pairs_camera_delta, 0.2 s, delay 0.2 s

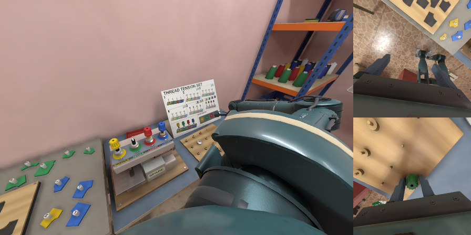R 313 108 741, 0 80 60, 16 -59 79, 38. L -436 277 11, 0 80 60, 63 -47 62, 110. Base. Head -51 37. Camera 1340, 0 -80 -60

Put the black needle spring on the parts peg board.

R: position x=+0 y=-5 z=-4 grip=+3 | L: position x=+0 y=+0 z=+0 | head pan=+0.1 tilt=+0.0
